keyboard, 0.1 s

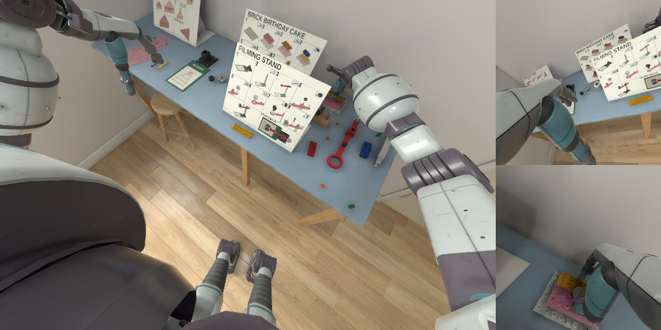R 451 640 688, -6 100 7, 62 -2 78, 7, tips 24 39 133, 26 76 136, 9 55 78. L -306 334 449, 0 100 0, -31 0 -95, 119, tips 21 14 152, 30 -130 154, 6 -130 154. Base. Camera 679, 0 91 41, 100 0 0

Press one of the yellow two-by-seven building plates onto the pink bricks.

R> f1 x7
